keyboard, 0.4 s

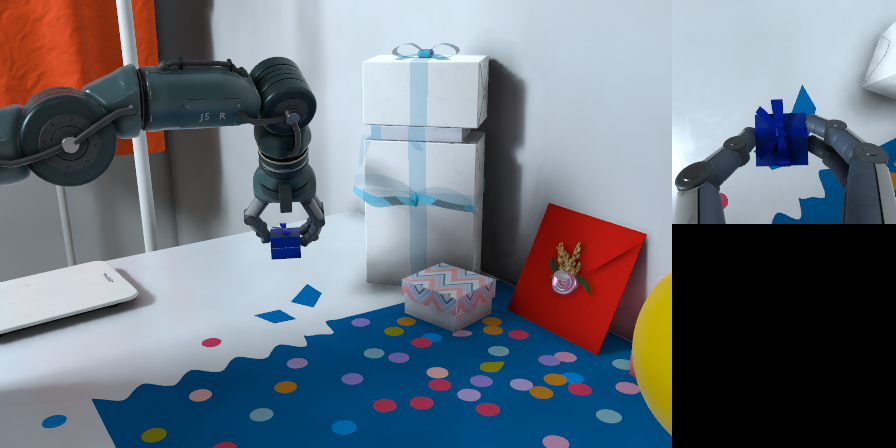R -75 322 928, -5 88 48, 100 1 9, 35, tips 0 -27 123, 10 22 123, -10 22 123. Camera 424, -1 32 95, 100 3 0

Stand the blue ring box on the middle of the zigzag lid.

> d62 r3 s15 e16 x15
